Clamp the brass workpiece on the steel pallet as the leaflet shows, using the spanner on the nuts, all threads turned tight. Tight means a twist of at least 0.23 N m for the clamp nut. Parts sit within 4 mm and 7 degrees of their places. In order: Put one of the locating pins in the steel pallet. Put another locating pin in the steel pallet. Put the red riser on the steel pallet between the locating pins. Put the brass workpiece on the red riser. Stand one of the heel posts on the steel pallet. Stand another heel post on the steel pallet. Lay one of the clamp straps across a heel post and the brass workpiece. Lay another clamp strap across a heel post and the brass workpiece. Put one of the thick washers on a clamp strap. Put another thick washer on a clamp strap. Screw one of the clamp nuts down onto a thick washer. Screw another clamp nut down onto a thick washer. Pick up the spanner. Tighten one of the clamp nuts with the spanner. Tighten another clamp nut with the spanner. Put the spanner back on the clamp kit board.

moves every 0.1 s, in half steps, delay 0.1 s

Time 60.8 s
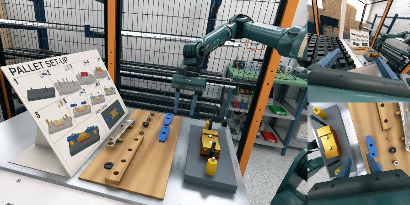C521 R523569406493595470404501527046e581499468 L589520245428507569569497572110e671562247

R454548498
R478540499
R494526501
R498516501
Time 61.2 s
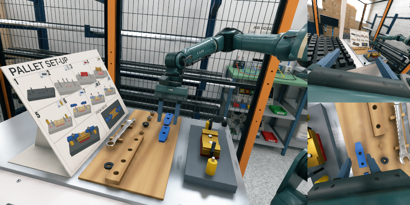C521 R515578405494595470403501524046e575506466 L589520245428507570569497572110e671562247

R500508500
hold
hold
hold
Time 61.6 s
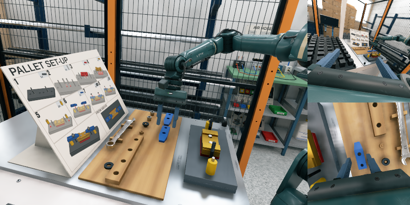C521 R515580405493595470403501524046e575507465 L589520245428507570569497572110e671562247

R497514499501500502500
R495526499
R495534499
R497532499
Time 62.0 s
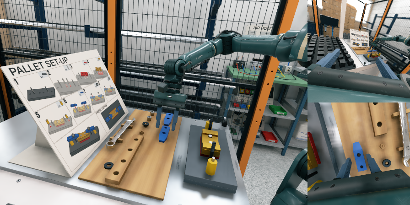C521 R514583404493595471403500524046e575508465 L589520245428507570569497572110e671562247

R499524498
R500514500
R501508502
hold
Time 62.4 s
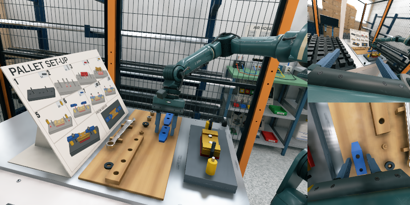C521 R514588404493595471403500524046e574510464 L589520245428507570569497572110e671562247

R500500500
R499498498500500500475
hold
R498500501
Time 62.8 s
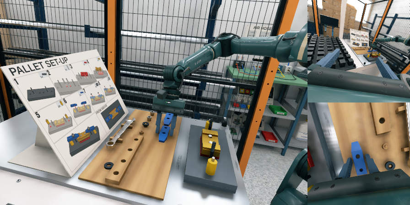C521 R514588404493595471403500524032e574511464 L589520245428507570569497572110e671562247

hold
hold
hold
R500486500
R503468501
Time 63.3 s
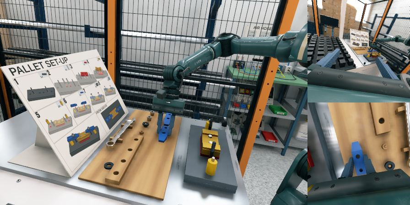C521 R514588404493595471403500524030e574511464 L589520245428507570569497572110e671562247

R509438499
R522418498
R553418495
R586434495
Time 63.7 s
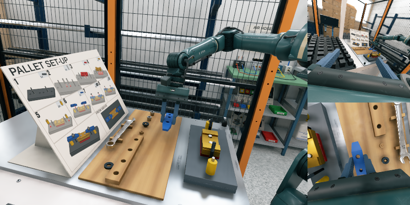C521 R519573404492595471403499524030e579501468 L589520245428507570569497572110e671562247

R605450495e567424525
R612462495
R606470494
R595478494
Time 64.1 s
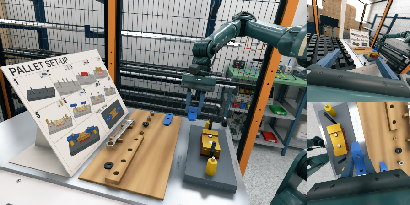C521 R542564403492595471403499524030e593485472 L589520245428507570569497572110e671562247

R570488495
R545498496
R522504498499500498500
R510508501
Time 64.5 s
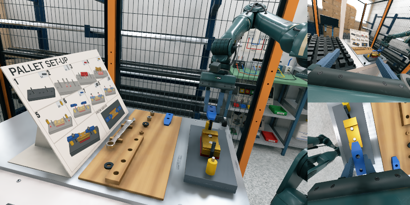C521 R552563402493595471403500524030e600479472 L589520245428507570569497572110e671562247

hold
hold
hold
R499500498
R498504497500498500500
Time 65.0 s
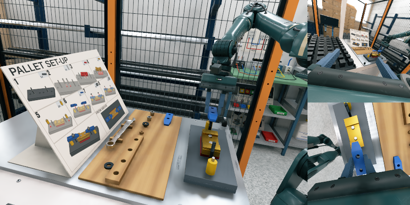C521 R553564403493595471403500524030e600479472 L589520245428507570569497572110e671562247

R500506496
R500506496500498500500
R500508496
R499508498
